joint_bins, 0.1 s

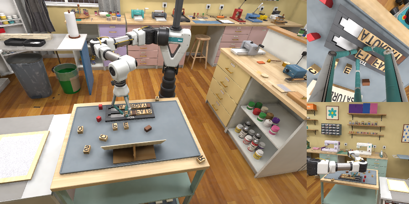R joints 90 52 -82 102 90 -94 -57, 613 -268 34, -1 4 -100, -30 95 4, 31, tips 0 -9 199, 24 14 200, -26 15 199. Torso joints 290. Base. Camera 1327 -64 721, -78 -4 -63, -10 99 6

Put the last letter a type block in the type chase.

129 128 129 128 129 126 128 74 128 119 128 132 130 128 124 131 128 128 128 128 128
